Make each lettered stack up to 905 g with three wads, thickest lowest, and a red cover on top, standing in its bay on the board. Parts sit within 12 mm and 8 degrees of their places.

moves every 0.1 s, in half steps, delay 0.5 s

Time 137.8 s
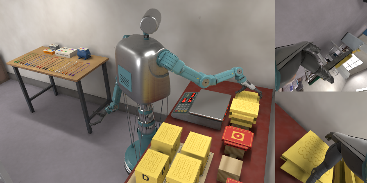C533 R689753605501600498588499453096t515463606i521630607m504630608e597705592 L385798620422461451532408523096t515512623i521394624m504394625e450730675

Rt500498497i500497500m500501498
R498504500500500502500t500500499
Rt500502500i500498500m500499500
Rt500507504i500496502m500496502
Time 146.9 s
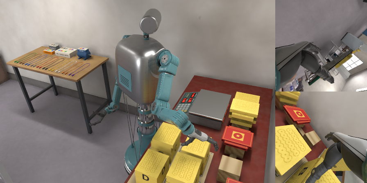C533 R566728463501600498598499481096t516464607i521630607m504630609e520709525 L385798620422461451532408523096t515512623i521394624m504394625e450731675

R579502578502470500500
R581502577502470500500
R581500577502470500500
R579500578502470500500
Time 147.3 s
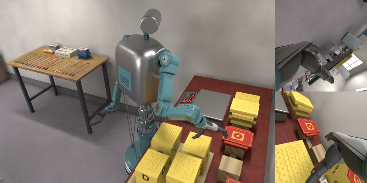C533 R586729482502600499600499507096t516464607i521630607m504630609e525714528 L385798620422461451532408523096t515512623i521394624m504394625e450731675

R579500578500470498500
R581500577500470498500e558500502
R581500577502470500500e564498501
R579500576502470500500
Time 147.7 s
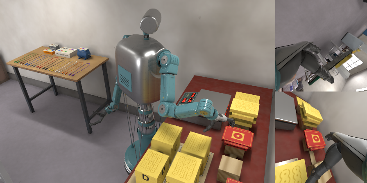C533 R601729496501600500597499526096t516464607i521630607m504630609e531715528 L385798620422461451532408523096t515512623i521394624m504394625e450730675

R579500578502470500500
R579500578500470500500
R579500578500470500500
R579500578502470498500
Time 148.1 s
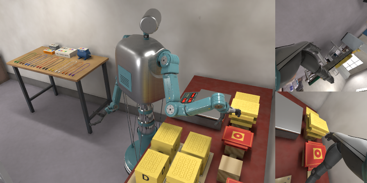C533 R618729513502600500588499547096t516464607i521630607m504630609e541715528 L385798620422461451532408523096t515512623i521394624m504394625e450730675

R581500577502470498500
R579502576502470500500
R574504571500472500500
R566508564500476498500
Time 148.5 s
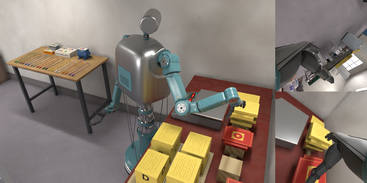C533 R637729532500600500574500568096t516464607i521630607m504630609e559711527 L385798620422461451532408523096t515512623i521394624m504394625e450730675

R551520549502482498500
R536532536502488498500
R520534520502492500500
R510530510
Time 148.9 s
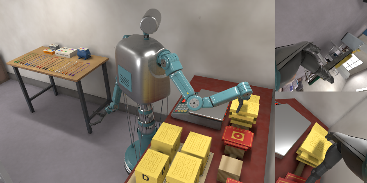C533 R654730548500600500557500582096t516464607i521630607m504630609e576704530 L385798620422461451532408523096t515512623i521394624m504394625e450730675

R503518505
hold
R500500500
hold
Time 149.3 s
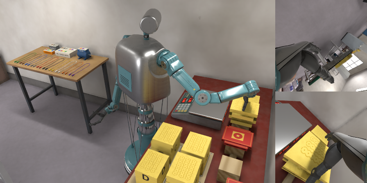C533 R662734556500600501549499587096t516464607i521630607m504630609e583702534 L385798620422461451532408523096t515512623i521394624m504394625e450730675

R500502500t500503503i500497503m500497503
R498508500t500509507i500491507m500492507
R498516500500498498500t500512510i500487510m500488510
R498514498t500510507i500487509m500487509
R500510500t500508505i500488508m500487508
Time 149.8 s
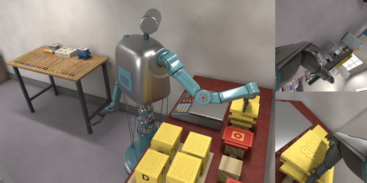C533 R662737557500600501548499588096t516464607i521630607m504630609e585702536 L385798620422461451532408523096t515512623i521394624m504394625e450730675

R500506500t500499500i500497502m500496502
Rt500499498i500499499m500501498
Rt500502500i500499499
Rt500504501i500498500
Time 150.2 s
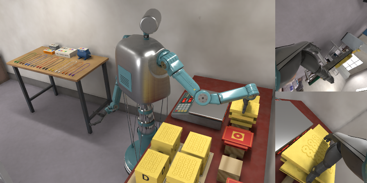C533 R662740556501600501547499588096t515473615i521619616m504619618e584703536 L385798620422461451532408523096t515512623i521394624m504394625e450730675

Rt499507504i500493504m500494503
Ri499492504
Rt500507503i499491504
Rt500509504i500492504m500495502
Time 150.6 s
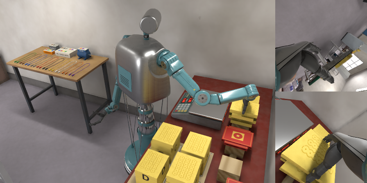C533 R662740556501600501547498588096t516473614i521617617m504617618e584703536 L385798620422461451532408523096t515512623i521394624m504394625e450730675

R500498500t500509504
R498484498
R493466495498504500500
R477452478500512500500e478502482
R457452460500522500500t500509503i499492503m500494502e456514474
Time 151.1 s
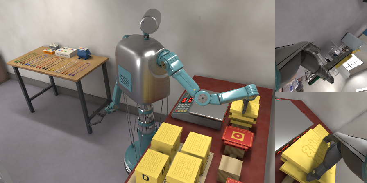C533 R662740557501600501547498588096t515476616i521615619m504615620e584703536 L385798620422461451532408523096t515512623i521394624m504394625e450730675

R439470443500530500500
R433488430500536502500
R431498422500538502500
R435502420500538500500
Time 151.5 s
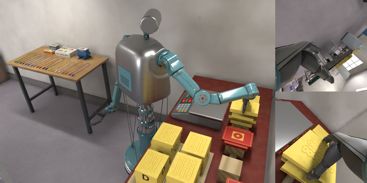C533 R661735556501600501549499587096t515478618i522613620m504613621e582703534 L385798620422461451532408523096t515512623i521394624m504394625e450730675

R436502417500538500500
R438502417500538502500
R438502417500538502500
R438502417500538500500
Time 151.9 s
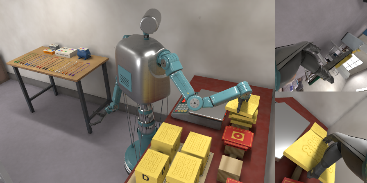C533 R648730543501600501568498573096t516481619i521612620m504612622e566709529 L385798620422461451532408523096t515512623i521394624m504394625e450730675

R436502419498538500500
R435502420498538500500t498505501i500492503m500495502
R431504422500538500500
R428504427500538500500e454512514
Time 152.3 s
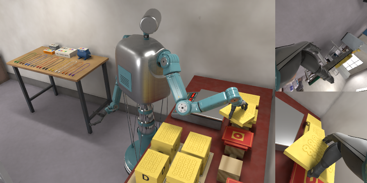C533 R636730527502600501584498554096t516482619i521612620m504612622e555713528 L385798620422461451532408523096t515512623i521394624m504394625e450730675

R421504434500538502500
R417504442500538502500
R412504449498538500500
R407504456498538500500
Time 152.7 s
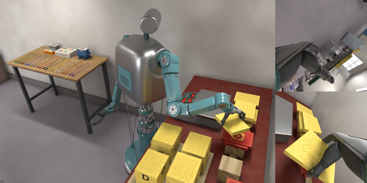C533 R621731507503600500597497525096t516482619i521612621m504611623e540716528 L385798620422461451532408523096t515512623i521394624m504394625e450730675

R403502467500538500500
R401504477500538500500e448514543
R402506489500536502500e451516549
R409512496500534502500e456514552
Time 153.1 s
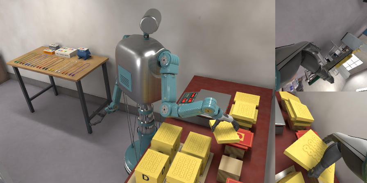C533 R603732493502600500600498497096t515483619i521611621m504611623e529718533 L385798620422461451532408523096t515512623i521394624m504394625e450730675

R431526500500526500500e465514550
R453538501500516500500e479514545
R476540503500508502500
R490532502500504502500
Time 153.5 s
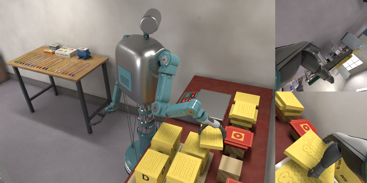C533 R582733487503600499595497469096t515483619i521611621m504611623e517721541 L385798619422461451532408523096t515512623i521394624m504394625e450730675

R498518500
hold
hold
R500502500500500500500t500502501i500497501m500498500
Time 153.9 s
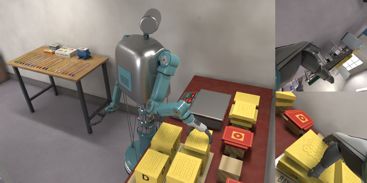C533 R569739487502600499588497453096t515483619i521611621m504611623e512724551 L385798620422461451532408523096t515512623i521394624m504394625e450730675

Rt500499500i500500501m500500501
Ri500501499m500501499
Rt500499499i500501499m500501499
Rt504498499i500502498m500502498
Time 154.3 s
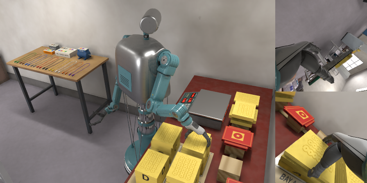C533 R568742487502600499588498452096t515483619i521611621m504611623e512724552 L385798620422461451532408523096t515512623i521394624m504394625e450730675

Rt500497498i500502498m500503498
Rt504490494i500509493m500510492
Rt498485488i500513489m500513489
Rt496489491i500513490m500510492
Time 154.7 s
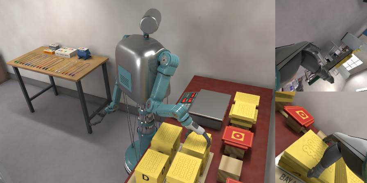C533 R568742487502600499588497452096t515481619i521613620m504613622e512724552 L385798620422461451532408523096t515512623i521394624m504394625e450730675

Rt497495494m500509493
Rt499498497
Ri500501499
Rt500499499m500501499
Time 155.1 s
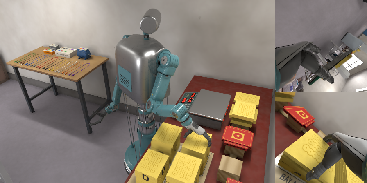C533 R568742487502600499588498452096t518470613i521622613m504622615e512724552 L385798620422461451532408523096t515512623i521394624m504394625e450730675

hold
R500490502
R503474505
R512460520
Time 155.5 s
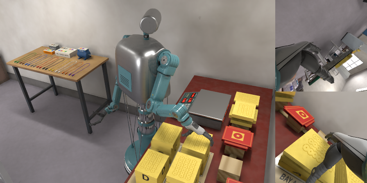C533 R568742487502600499588498452096t515465607i521629608m504630608e512724552 L385798620422461451532408523096t515512623i521394624m504394625e450730675

R525452540
R541460561
R558478576
R570492582e540524525
R576498580e548524525
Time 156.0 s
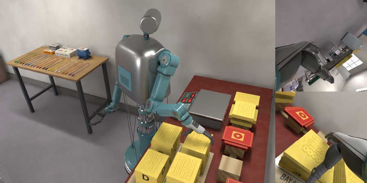C533 R569740488502600499588498452096t515464606i522630607m504631608e512724551 L385798620422461451532408523096t515512623i521394624m504394625e450730675

R581502577e553520520
R586504572
R589504567
R592504563
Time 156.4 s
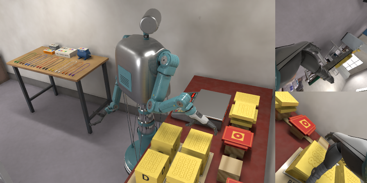C533 R579732502502600498588498452096t515464606i522630607m504631608e517727554 L385798620422461451532408523096t515512623i521394624m504394625e450730675

R594504558
R595504556e557496480
R597504554e555490468
R596506552e566490484
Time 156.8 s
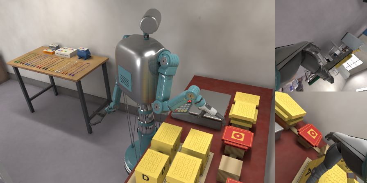C533 R596732518502600499588498452096t515464606i522630607m504631608e529730557 L385798620422461451532408523096t515512623i521394624m504394625e450730675

R598506551
R599506553
R598506551500498500500
R597504554
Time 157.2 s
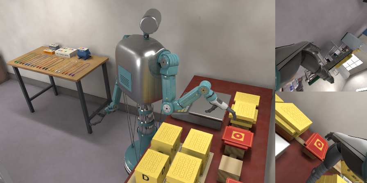C533 R617733530501600498588498452096t515464606i522630607m504631608e542730554 L385798620422461451532408523096t515512623i521394624m504394625e450731675

R592506553502500500500
R584508550
R566516544
R548530533
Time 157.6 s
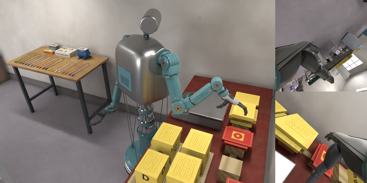C533 R638734542501600499588498452096t515464606i522630607m504631608e559728557 L385798620422461451532408523096t515512623i521394624m504394625e450730675

R529538521
R515536511
R507524505
hold
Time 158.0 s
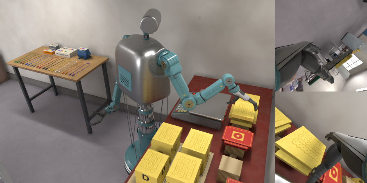C533 R655735551500600499588499452096t515464606i522630607m504631608e571725561 L385798620422461451532408523096t515512623i521394624m504394625e450730675

hold
hold
R498510502t500505505i500494505m500494505
R496518503t500511509i500489509m500489509
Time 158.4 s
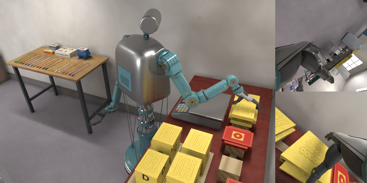C533 R662742556501600499588499452096t515464606i522630607m504631608e574724565 L385798620422461451532408523096t515512623i521394624m504394625e450730675

R496516503t500511509i500488510m500488510
R498510500t500509507i500488509m500488509
Rt500503503i500489507m500488508
Rt500496497i500497501m500500499
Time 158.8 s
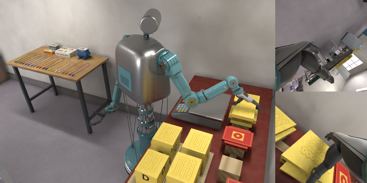C533 R663744556501600499588499452096t515464606i522630607m504631608e574725565 L385798620422461451532408523096t515512623i521394624m504394625e450730675

Rt500499498i499496500m500501497
Rt500505501i499496500m500502497
Ri500494502m500498500
Rt500506503i500493503m500496501
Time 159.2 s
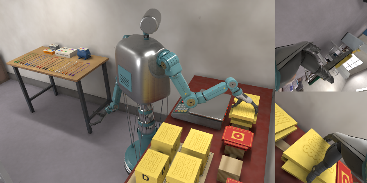C533 R662746557502600499588498452096t515473615i522619617m504618619e572725565 L385798620422461451532408523096t515512623i521394624m504394625e450730675

Rt501505503i500490505m500495503
Ri500489505m500495503
Rt500504502i500489505m500495503
hold
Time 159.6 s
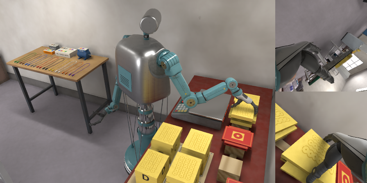C533 R662747557501600499588498452096t515471613i521615618m504617618e572725565 L385798620422461451532408523096t515512623i521394624m504394625e450730675

hold
hold
hold
hold
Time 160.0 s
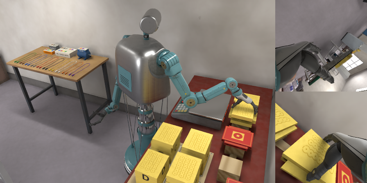C533 R662746557502600499588498452096t516476616i521614619m504614620e572725565 L385798620422461451532408523096t515512623i521394624m504394625e450730675

R500484498t498501500m500499500
R496464493t498504502i500488505m500496502
R486446472
R471442449
R456456425
R447472411
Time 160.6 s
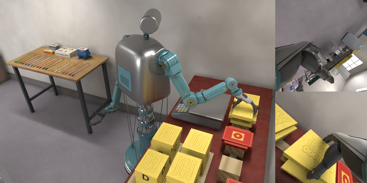C533 R662746557502600499588498452096t516478617i521612620m504612621e572725565 L385798620422461451532408523096t515512623i521394624m504394625e450730675

R440480406
R438482407
R434482407t501505501i499492502
R431482410e452498455
